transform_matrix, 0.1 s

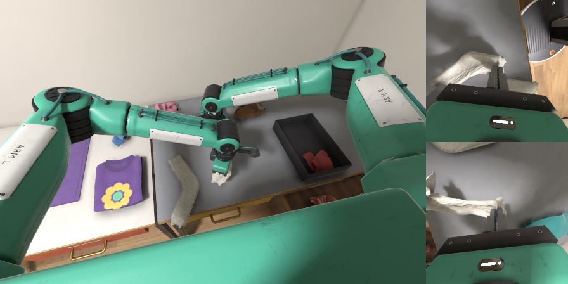R 582 -116 899, 0 0 -100, 92 40 0, 4. L 424 -118 900, 0 0 -100, -87 50 0, 2. Base. Head -12 54. Camera 128 -17 1511, 57 -12 -81, -21 -98 0
right matrix: -0.398 0.917 0.000 0.582 0.917 0.398 0.003 -0.116 0.003 0.002 -1.000 0.899; gripper: 0.004
left matrix: -0.502 -0.865 0.001 0.424 -0.865 0.502 0.000 -0.118 0.000 -0.001 -1.000 0.900; gripper: 0.002
base: 0.000 0.000 0.000
head: -0.211 0.942

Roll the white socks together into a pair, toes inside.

right matrix: -0.398 0.917 0.001 0.568 0.917 0.398 0.003 -0.099 0.003 0.002 -1.000 0.899
left matrix: -0.501 -0.866 0.001 0.409 -0.866 0.501 0.000 -0.102 0.000 -0.001 -1.000 0.899; gripper: 0.003
